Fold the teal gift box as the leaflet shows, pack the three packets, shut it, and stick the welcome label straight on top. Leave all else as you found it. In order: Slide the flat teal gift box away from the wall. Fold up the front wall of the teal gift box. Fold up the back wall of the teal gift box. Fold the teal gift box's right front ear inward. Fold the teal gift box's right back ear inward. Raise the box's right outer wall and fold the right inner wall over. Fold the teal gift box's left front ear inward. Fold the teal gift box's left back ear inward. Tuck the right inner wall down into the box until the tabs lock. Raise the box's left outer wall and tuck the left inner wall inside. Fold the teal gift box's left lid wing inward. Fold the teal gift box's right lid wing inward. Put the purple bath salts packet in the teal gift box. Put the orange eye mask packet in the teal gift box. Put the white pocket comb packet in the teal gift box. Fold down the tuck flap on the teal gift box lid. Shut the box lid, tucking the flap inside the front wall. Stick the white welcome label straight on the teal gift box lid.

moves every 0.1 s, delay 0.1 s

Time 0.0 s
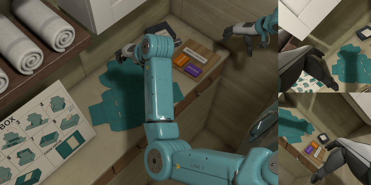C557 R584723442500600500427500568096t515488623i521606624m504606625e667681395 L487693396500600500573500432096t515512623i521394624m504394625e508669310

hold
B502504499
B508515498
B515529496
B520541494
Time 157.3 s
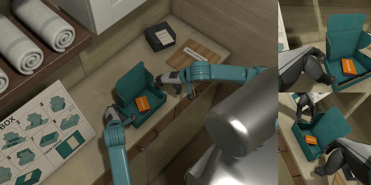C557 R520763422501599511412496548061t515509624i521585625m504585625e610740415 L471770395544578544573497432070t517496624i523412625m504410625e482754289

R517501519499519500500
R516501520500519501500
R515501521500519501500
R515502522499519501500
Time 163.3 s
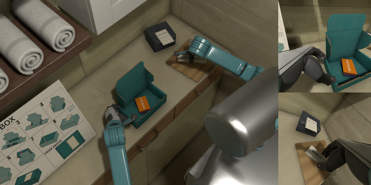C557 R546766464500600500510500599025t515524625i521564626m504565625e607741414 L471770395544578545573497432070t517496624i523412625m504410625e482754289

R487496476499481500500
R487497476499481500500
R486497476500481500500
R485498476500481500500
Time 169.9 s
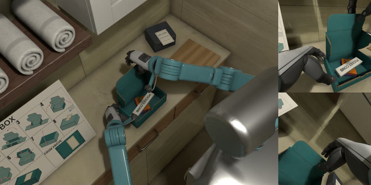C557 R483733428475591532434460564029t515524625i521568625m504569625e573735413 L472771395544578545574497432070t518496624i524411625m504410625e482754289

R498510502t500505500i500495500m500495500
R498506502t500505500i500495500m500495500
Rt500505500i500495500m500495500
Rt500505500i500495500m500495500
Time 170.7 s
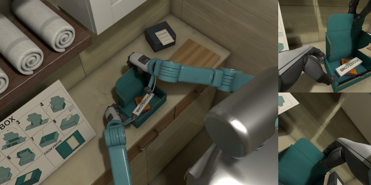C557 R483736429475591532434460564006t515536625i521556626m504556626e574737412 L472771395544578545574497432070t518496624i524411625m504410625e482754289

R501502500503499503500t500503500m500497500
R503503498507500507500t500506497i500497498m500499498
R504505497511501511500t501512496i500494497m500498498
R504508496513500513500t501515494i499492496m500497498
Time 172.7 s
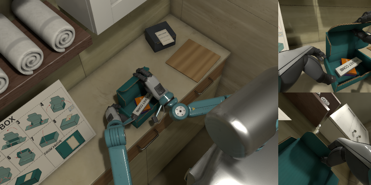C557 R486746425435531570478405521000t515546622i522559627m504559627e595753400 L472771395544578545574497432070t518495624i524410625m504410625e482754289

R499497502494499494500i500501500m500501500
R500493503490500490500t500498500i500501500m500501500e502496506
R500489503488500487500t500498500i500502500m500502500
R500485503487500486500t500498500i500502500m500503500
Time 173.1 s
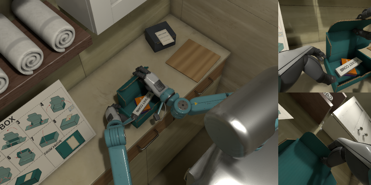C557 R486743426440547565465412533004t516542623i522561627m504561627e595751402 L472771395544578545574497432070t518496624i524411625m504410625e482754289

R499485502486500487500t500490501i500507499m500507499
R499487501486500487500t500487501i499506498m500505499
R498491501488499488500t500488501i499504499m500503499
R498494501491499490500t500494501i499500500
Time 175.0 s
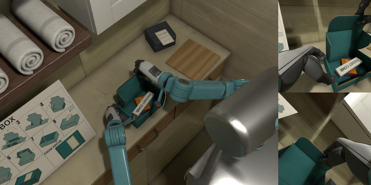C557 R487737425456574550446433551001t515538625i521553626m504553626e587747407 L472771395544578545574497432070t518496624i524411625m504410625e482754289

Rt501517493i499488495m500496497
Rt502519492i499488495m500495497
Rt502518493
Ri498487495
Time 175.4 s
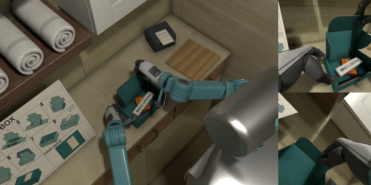C557 R487738425456574550446433551000t516539624i522552626m504553625e587747407 L472771395544578545574497432070t518496624i524411625m504410625e482754289

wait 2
R501503500504500504500
R502506499508501508500e514506494
R502509499510501510500e516508492
R501511500510500510500e515509491
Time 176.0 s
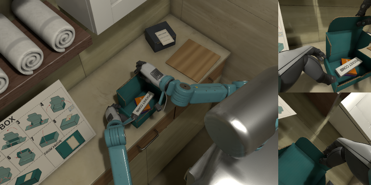C557 R487738425450567555452426546000t515539624i521552626m504553625e590748405 L472771395544578545574497432070t518496624i524411625m504410625e483754289

R501513501510500510500e514509491
R500515501510500510500
R499517502510500509500
R498519503509500509500
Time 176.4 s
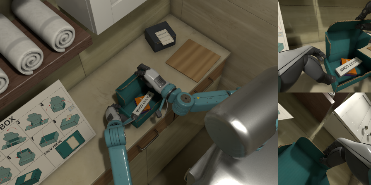C557 R488740425441549564465413534000t515541624i522553626m504554625e595751402 L472771395544578545574497432070t518495624i524411625m504410625e482754289

R497520504509500509500t501514494i498485493
R497521505509500509500
R496520506510500509500
R495519506509500508500
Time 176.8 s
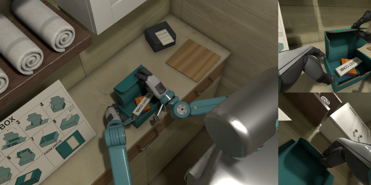C557 R487745425435530570478405521000t515540624i520554626m504554625e596753399 L472771395544578545574497432070t518495624i524411625m504410625e482754289

R496514505505500505500
R498509503
hold
hold
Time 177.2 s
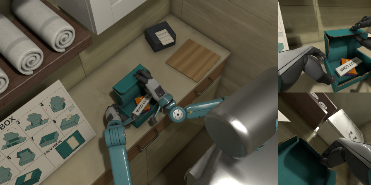C557 R486747426433520572486402513000t515540624i520554626m504554625e593753398 L472771395544578545574497432070t518495624i524411625m504410625e482754289

R498513503500500500500t501508497i500492497m501497499
R498517503t500501500i500499500m500499500
R503509499496501496500t500499500i500500499m500500499
R508497494490501490500t500498500i499499499m500499499
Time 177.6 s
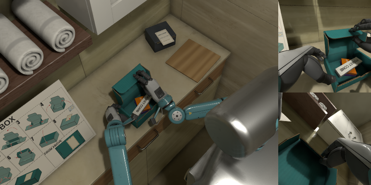C557 R486750426433518572486402512004t515539624i520558627m503558627e592753398 L472771395544578545574497432070t518495624i524411625m504410625e482754289

R510489493487500487500t500498499i499499498m500499498
R509485494486500486500t500498500i500500499m500500499e513500500
R507482494486500486500t500491500i500508499m500507499
R506481494486500486500t500486501i501515499m500514500
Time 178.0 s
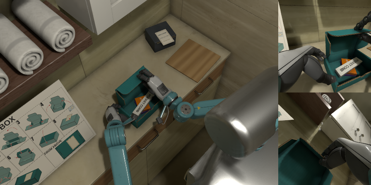C557 R490745423439542567469409529007t515536624i520559626m503558625e599754397 L472771395544578545574497432070t518496624i524411625m504410625e482754289

R506480495486500486500t500482500i501518499m501518500
R504479497486500486500i501513500
R498477502486500486500t500492500
R491476508486500486500
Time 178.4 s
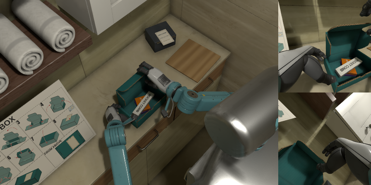C557 R492735420452569554451427548044t515518624i521577625m504577625e592752400 L472771395544578545574497432070t518496624i524411625m504410625e483754289

R486478514487500486500e459479518
R483481517487499487500e459475518
R480488520486500487500e461474515
R479495521486500486500
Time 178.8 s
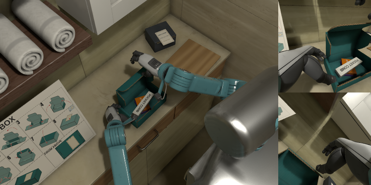C557 R487728425465584542439446558046t515516624i521578625m504577625e579745405 L472771395544578545574497432070t518496624i524411625m504410625e483754289

R481502519486500486500e471473512
R485506515487500488500e480474513
R491505510492500493500e490483509
Re497494504
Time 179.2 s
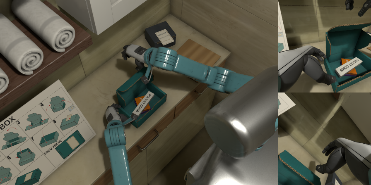C557 R481729431483595524431471566046t515516624i521578625m504577625e565732411 L472771395544578545574497432070t518496624i524411625m504410625e483754289

R499502501
R500502501500500500500
hold
R502507499498500498500e502499502
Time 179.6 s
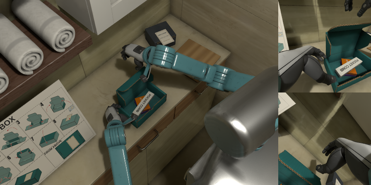C557 R481730431483596524431471566046t515516624i521578625m504577625e565732411 L472771395544578545574497432070t518496624i524411625m504410625e482755289

R506519494494500494500e504500502
R511523489496500496500
R517517484504500504500
R519511481511500511500
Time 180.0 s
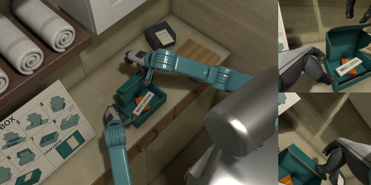C557 R486736426485596522430473567046t515517624i521578625m504577625e571736411 L472771395544578545574497432070t518496624i524411625m504410625e483754289

R520511481514500514500
R518518482508500508500t500499500
R517530483497500497500t500498500
R512538488489500489500t500497500
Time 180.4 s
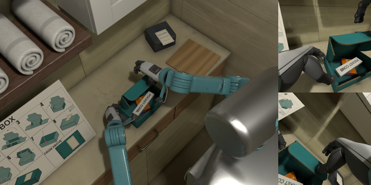C557 R493741420474591533434458563044t515519624i521578625m504577625e581744408 L472771395544578545574497432070t518496624i524411625m504410625e483754289

R507539494486500486500
R503540498486500486500i500499500e497501498
R500547501488500486500m500501503
R496538504492500491500t500503500
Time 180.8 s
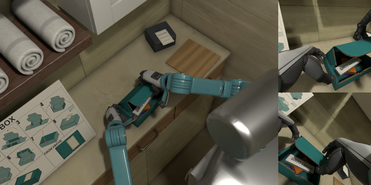C557 R497754416489598518430479568046t514512624i521577625m504569620e582746406 L472771395544578545574498432071t516494624i524406625m504410625e483754289

R496520502t502510500i500497500m500501502 Lt499502500
R499513501t503521498i500492499m500492499 Li496507501
Rt505532495i500484497m500488498 Li495512502
Rt505538492i500481496m500485497 Li494515502
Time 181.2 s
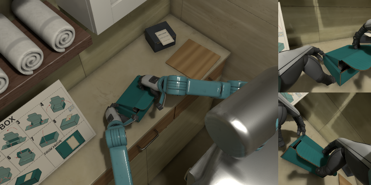C557 R497761416493599514428485568052t513511624i521576625m504580625e583747405 L471771395542578546574499433076t515496624i525400624m504410625e483755288

Rt505532493m500486496 Li494518502
Rt503515497m500493499 Li494520502
Rt500502501i500498501 Li494515501
Rt501498502i500502502m500500503 Li494512500
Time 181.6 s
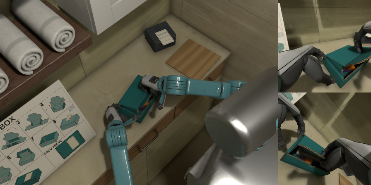C557 R497761416494599514429486569010t515537620i521560622m504565622e584747405 L472771396542578546574500433071t515497624i523410626m504410625e483755288

R498501501500500500500t501498502 L499501501500500500500i494511500
Rt501501501i500501501m500498501
Rt501503500i500499500m500497500 Li497506500
Ri500498500m500497500 Li498500500
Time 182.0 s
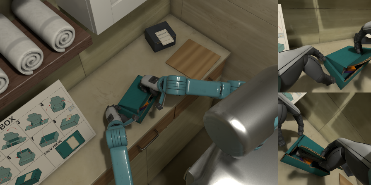C557 R497762416493599514429485569014t515534623i521561624m504564624e584747405 L471771396541578547574501433067t515497624i517419626m504410625e484755288

Rt500504499i500498500 Li499498500
Rt500503499i500499500 L500502500i499496500
Rt500501500i500501501m500498500 Li500494500
Rt500499501i500503501m500499501 L501506498497500499500i501493500
R498501501499500499500t500498501 L503511496495500497500i502492499
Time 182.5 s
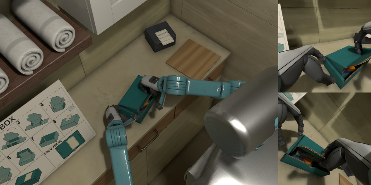C557 R497761416493599514429485569012t515534623i521559624m504564624e584747405 L471770396542578547574500433068t515497624i517418626m504410625e483755288

Rt500498501 L503512496495500497500i501492499
Rt500498500i500502500 L503512498i502493499
L502511500i501494500
hold
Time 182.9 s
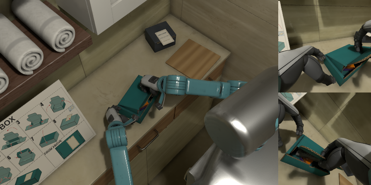C557 R497761416494599514429486569017t515531624i521562625m504563625e583747405 L472771395543578545575497434071t515497624i521412625m504410625e484755288

Rm500501500
L502508501t500503500i499491500m500497500
Rt501500500 L502504501t500508500i499484499m500491500
L501500501t500513499i498477496m500486500
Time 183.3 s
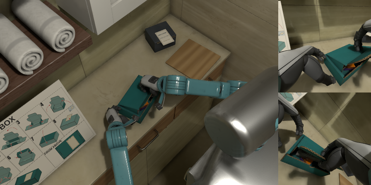C557 R497761416494599514429486569019t515530624i521563625m504564625e583747405 L472772394543579544575496434080t515500624i522403625m504407625e484755288

L501497502500498498500t500516497i498478493m500483498
L500497501503496498500t500517494i499480491m500483495
L500499501504495498500t500517492i500488492m500483491
L500499501505494498500t501516491i501493494m500487491
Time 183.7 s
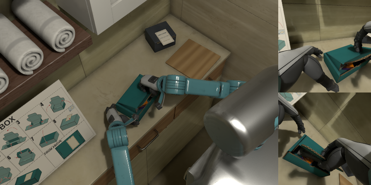C557 R497761416494599514429486569019t516530624i521563625m504564625e583747405 L472771395543577547577496436096t515517621i520380617m504388622e485756288

L501500501505494498500t498510494i501499497m500491494e507504494
L500501501505494498500t499505497
L500501501504494498500t500501499e503502494
L501500502504494498500t501501499
